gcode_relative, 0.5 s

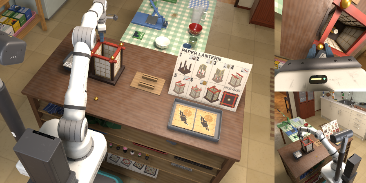R 726 151 222, 0 0 -100, -87 -50 0, 31. Base. Camera -476 -407 1282, 63 16 -76, 31 -95 6

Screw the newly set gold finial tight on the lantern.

G91 G1 X0.4 Y0.2 Z-0.5 A0.0 B0.1 C-39.8 S0.0
